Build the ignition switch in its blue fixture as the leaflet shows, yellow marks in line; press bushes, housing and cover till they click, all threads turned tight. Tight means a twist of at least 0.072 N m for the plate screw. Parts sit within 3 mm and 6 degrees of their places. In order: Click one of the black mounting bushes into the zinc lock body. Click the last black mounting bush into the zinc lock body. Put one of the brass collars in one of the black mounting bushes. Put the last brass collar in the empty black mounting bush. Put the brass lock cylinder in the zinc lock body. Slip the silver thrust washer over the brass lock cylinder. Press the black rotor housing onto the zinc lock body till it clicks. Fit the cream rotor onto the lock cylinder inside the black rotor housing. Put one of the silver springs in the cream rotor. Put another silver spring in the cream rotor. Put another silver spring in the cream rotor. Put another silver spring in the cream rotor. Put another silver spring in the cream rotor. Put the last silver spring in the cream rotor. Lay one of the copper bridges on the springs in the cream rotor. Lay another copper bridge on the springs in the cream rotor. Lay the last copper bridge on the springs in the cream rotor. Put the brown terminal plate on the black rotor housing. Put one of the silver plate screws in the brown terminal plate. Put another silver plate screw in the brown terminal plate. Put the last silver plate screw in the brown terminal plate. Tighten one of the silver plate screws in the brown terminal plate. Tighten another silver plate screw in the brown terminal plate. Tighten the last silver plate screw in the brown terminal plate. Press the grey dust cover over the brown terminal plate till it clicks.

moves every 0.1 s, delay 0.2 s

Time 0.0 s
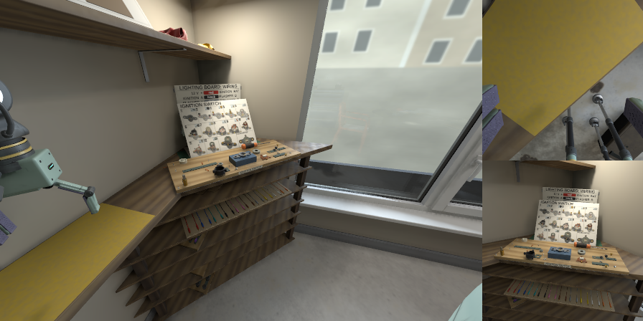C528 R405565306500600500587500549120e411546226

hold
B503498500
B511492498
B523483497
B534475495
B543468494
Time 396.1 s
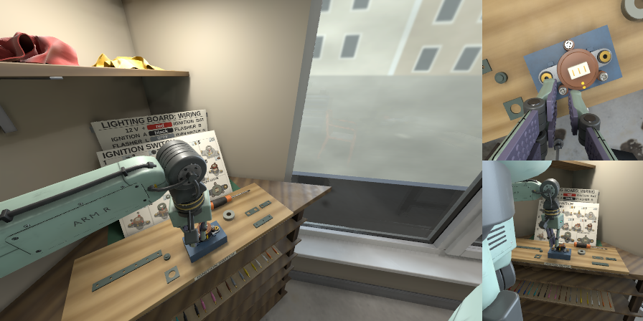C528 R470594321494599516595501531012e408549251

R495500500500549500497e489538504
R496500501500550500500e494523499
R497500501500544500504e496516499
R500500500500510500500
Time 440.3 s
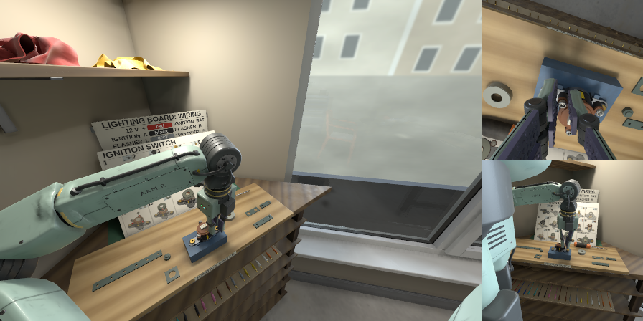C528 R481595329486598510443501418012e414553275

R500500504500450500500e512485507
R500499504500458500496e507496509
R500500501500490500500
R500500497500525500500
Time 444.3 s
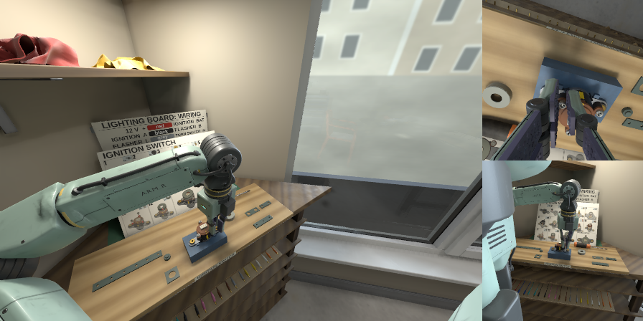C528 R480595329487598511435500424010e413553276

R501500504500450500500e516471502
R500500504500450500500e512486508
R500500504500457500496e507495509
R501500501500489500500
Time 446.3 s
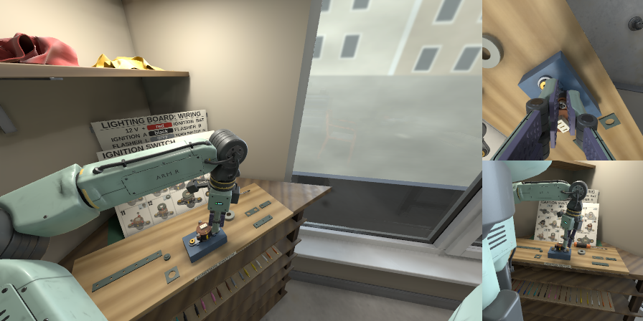C528 R481595330483598502492500400008e418546279

R498500497500543500504e490509487
R500500500500510500500
R502500502500475500500e509481501
R502500504499455500500
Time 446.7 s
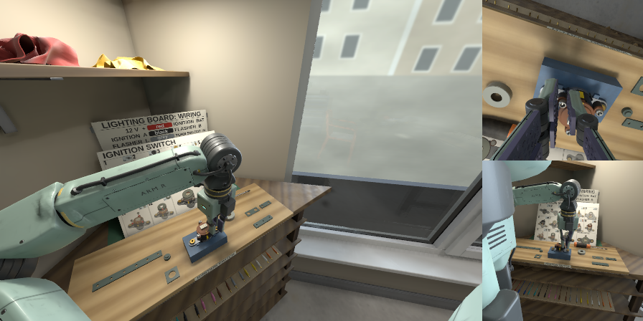C528 R480595329487598512436501424012e413553276

R501500504499450500500
R500500504500451500500e510489509
R500500504500456500496
R500500501500490500500
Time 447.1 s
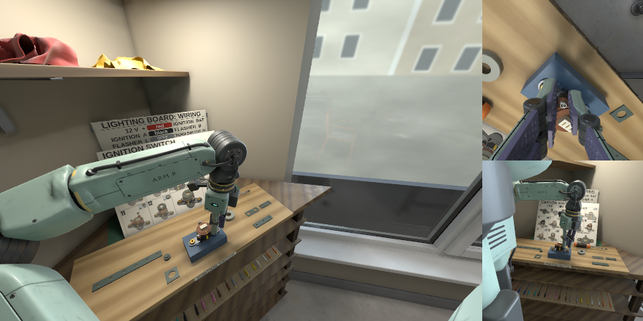C528 R481595330483598500500500400012e419544278

R500500497500526500500
R500500495501546500500e488523499
R499500496500549500497e487525498
R498500496500549500500e489514489
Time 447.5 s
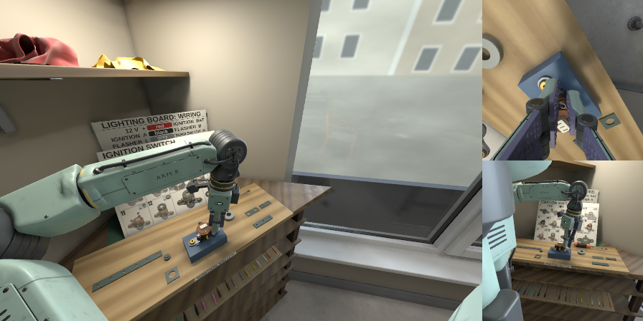C528 R481595330483599501492500400009e418546279

R498500497500543500504e490510487
R500500499500511500500
R502500502500475500500e509481501
R502500504500455500500
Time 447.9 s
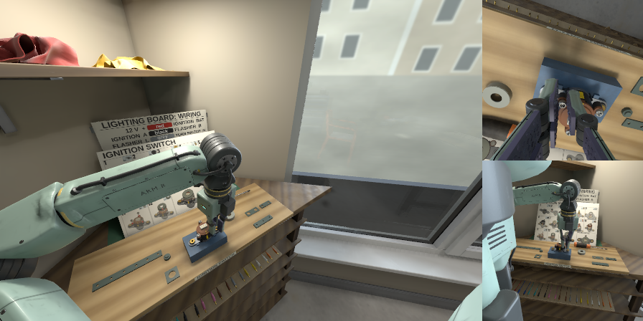C528 R480595329487598512436501423011e413553276

R501500504500450500500
R500500504500450500500e511488509
R500500504500457500495
R501500501500490500500
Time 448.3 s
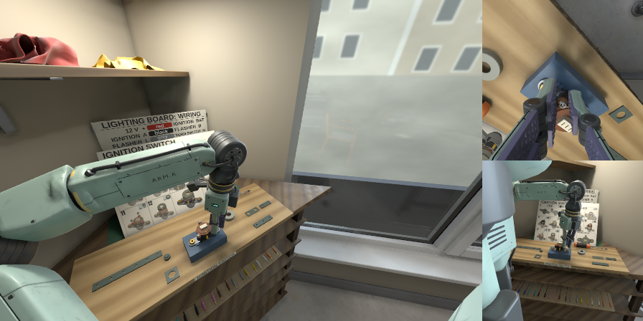C528 R481595330483598502491500400013e418545276

R500500498500525500500
R500500496500546500500e488524501
R499500496500550500500e487525498
R498500496500550500500e488515489
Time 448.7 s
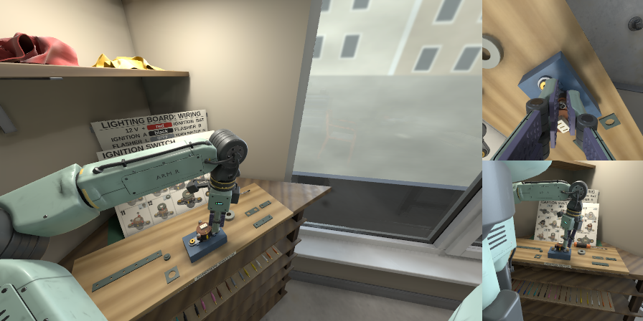C528 R481595330483599501493500400008e418546279

R498500497500542500504e490508486
R499500499500511500500
R502500502500475500500e509481501
R502500504499455500500
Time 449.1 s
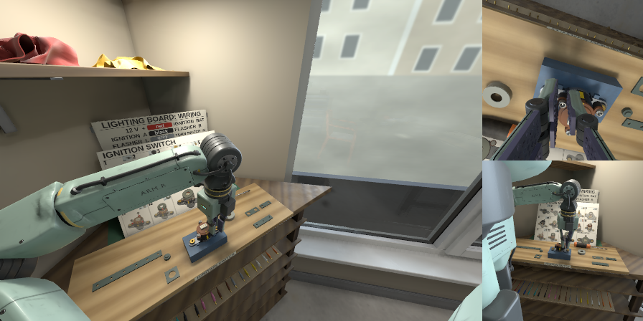C528 R480595329487598512436501423012e414553276

R502500504499451500500
R500500504500453500500e510489509
R500500504500458500500e507494508
R500500502500474500500
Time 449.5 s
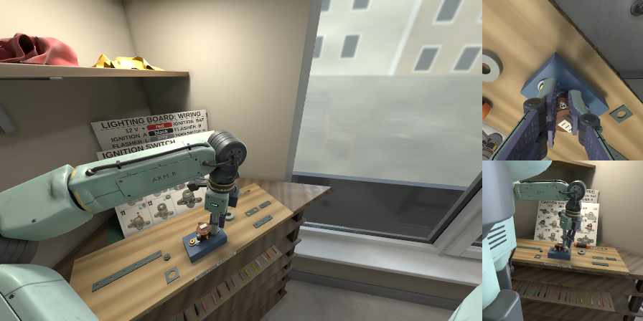C528 R481595330483599501490500400012e418545277

hold
hold
R500500500
R500500500500503500496
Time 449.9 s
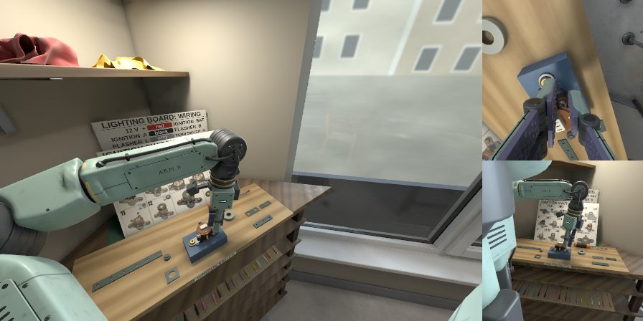C528 R481595331483598496521500402012e420543279

R500500498500517500500
R501500497500532500500e492515500
R500500496500543500500
R499500496500548500497e488525499
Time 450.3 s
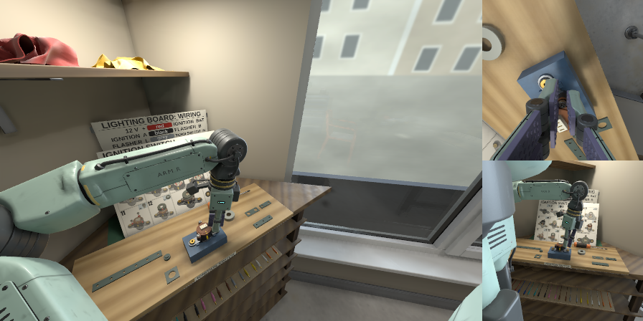C528 R481595330483598499506500400009e419544279

R498500496500549500500e488515490
R499500497500542500504e490507486
R500500499500510500500
R502500502500475500500e509481500
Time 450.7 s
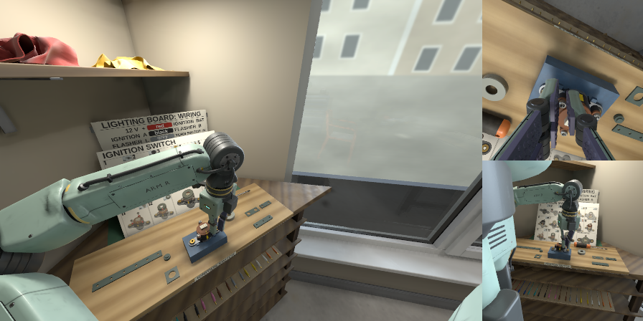C528 R481595329486598510444500417008e414553277

R502500504500455500500
R501500504500451500500
R500500504500450500500e511488510
R500500504500457500496
